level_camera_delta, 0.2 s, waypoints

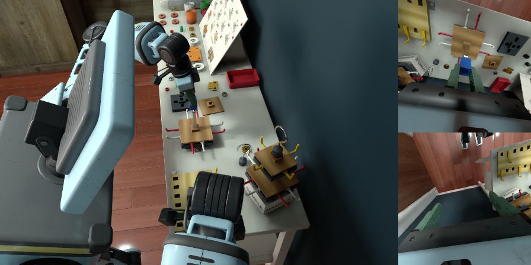R 13 655 266, 0 100 0, -13 0 99, 110. L -49 780 840, 21 98 3, -12 0 99, 23. Base. Camera 1837, -3 75 66, 100 3 0

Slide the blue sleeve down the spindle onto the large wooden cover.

L500505500500500500478 B500500500
